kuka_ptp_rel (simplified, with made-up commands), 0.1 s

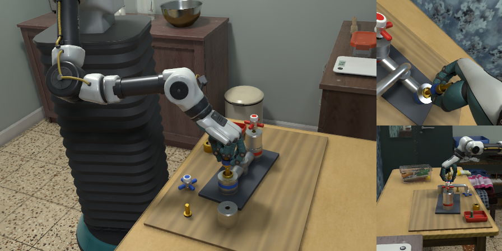R joints 0 38 97 27 -59 19, 453 -455 120, 0 0 -100, 98 -21 0, 19, tips 15 29 124, 23 63 125, 6 64 125, -10 43 56, -22 42 51. Torso joints 410. Base. Camera 512 -1253 682, -16 85 -50, 99 15 -7

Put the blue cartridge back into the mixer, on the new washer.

PTP_REL {A1 0.19, A2 -0.28, A3 -0.22, A4 -0.16, A5 0.00, A6 -0.19}
GRIP(4.5)
